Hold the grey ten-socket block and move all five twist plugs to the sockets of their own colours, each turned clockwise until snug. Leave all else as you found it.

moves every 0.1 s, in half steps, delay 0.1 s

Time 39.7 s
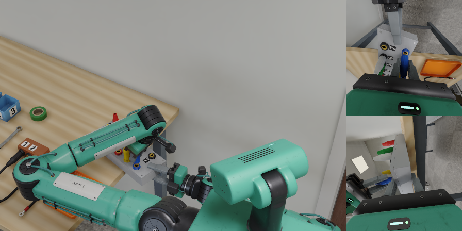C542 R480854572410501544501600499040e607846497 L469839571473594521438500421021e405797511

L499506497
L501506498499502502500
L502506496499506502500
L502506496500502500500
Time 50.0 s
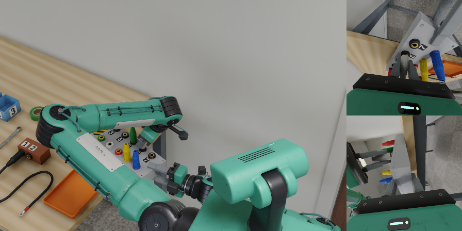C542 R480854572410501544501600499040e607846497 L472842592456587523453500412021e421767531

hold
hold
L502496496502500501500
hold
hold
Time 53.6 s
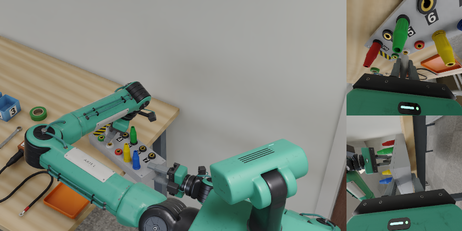C542 R480854572410501545501600499040e607846497 L444841596451587503493500400021e412777523

L502508496502506501500
L499510497500502500500
L499508497500494500500
L499508497500492500500
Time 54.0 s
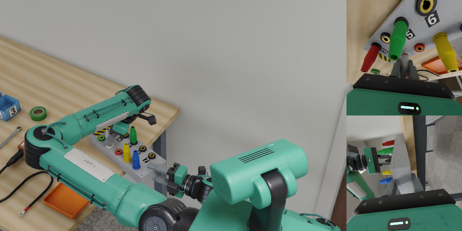C542 R480854572410501545501600499040e607846497 L444843596451587504492500400021e413777523

L499510497500500500500
L499512497500504500500
hold
L499512497500500500500
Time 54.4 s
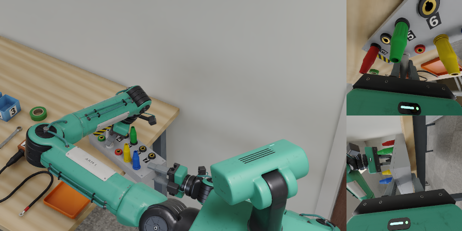C542 R480854572410501545500600499040e606846496 L444844596450587504493500400021e413777523

hold
hold
hold
L499508497498510499500
L501504498498522499500
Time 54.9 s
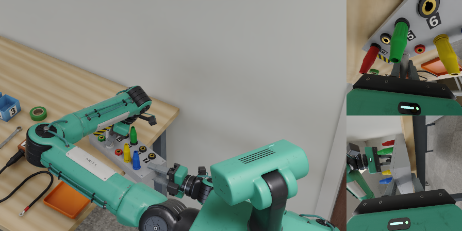C542 R480855572410501544500600499040e606846496 L444844596450587505491500400021e413777523

L501504498500538500500
L503504499500550500500
L503504499498558499500
L504504500498560499500
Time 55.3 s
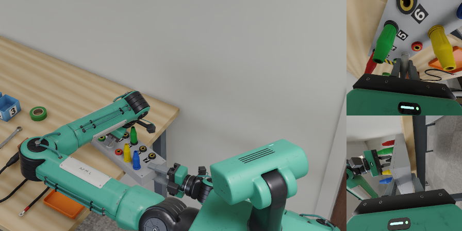C542 R480854572411501545500600499040e607846497 L444844596454586521458500409021e407789515

L505504498498560499500e479588447
L505504498498560499500
L505502498498560499500
L505502498498560499500
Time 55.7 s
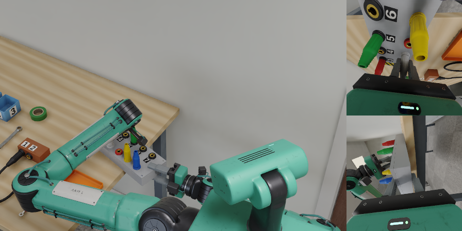C542 R480854572411501545500600499040e607846496 L445844597468586539424500435021e404808504

L506502496498560499500e495554451
L506502496498560499500
L506502496498560499500
L506500496498560499500
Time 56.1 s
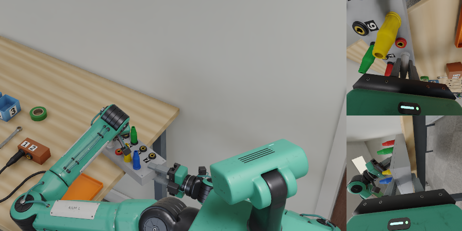C542 R480854572411501545501600499040e607846496 L445844597487586549403500474021e403819494

L505500494498560499500
L505500494500558500500e500512478
L505500494499558502500
L505500494499558502500
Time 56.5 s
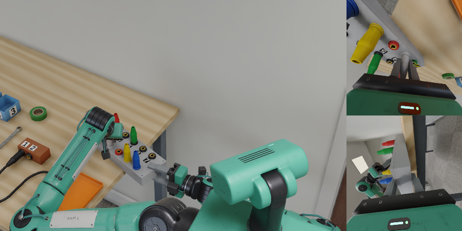C542 R480854572411501545501600499040e607846497 L446844597508586550401500516021e403823489

L505500494500550500500
L505500494499540502500
L504500495499528502500
L504500495499520502500
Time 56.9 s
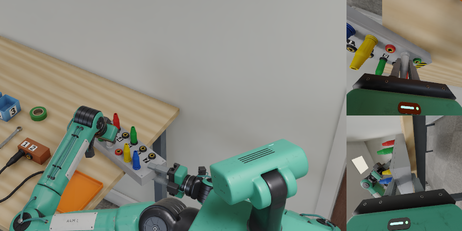C542 R480854572411501545501600499040e607846496 L446844597522586546410500543021e404824488

L503496495499516502500
L503494495500514500500
L502494496500510500500
hold
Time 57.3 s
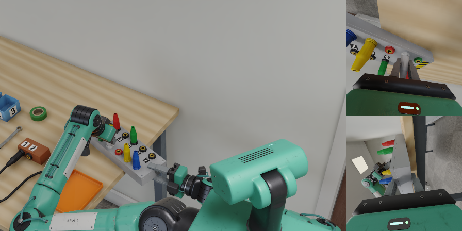C542 R480854572411501545501600499040e607846497 L446844597525586543413500550021e404824488

hold
L504494495
L504494495500504500511
L503496495
hold
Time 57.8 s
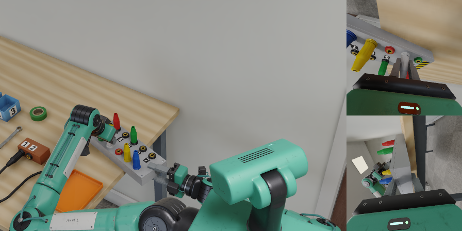C542 R480854572411501545501600499040e607846497 L447843597526586543414500551032e404823488

L502494496
L501486498
L501464498
L500440500499500502500
